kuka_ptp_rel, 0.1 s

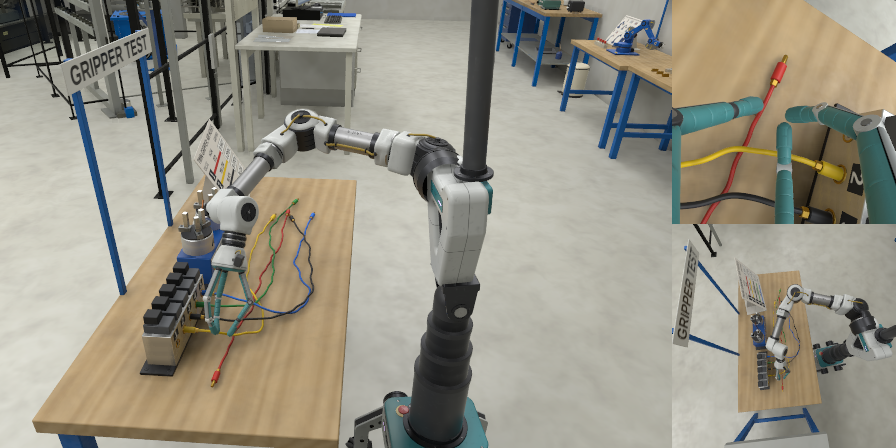R joints 102 31 -115 90 -66 35 -124, 604 93 81, 18 58 -80, 98 -20 7, 18, tips 0 -29 200, 7 4 200, -8 5 200. Torso joints 300. Base. Camera 386 1064 917, -6 -87 -49, -100 6 1

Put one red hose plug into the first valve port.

PTP_REL {A1 -0.55, A2 -1.32, A3 -0.05, A4 -1.02, A5 -0.20, A6 -0.42, A7 0.40}
GRIP(18.3)
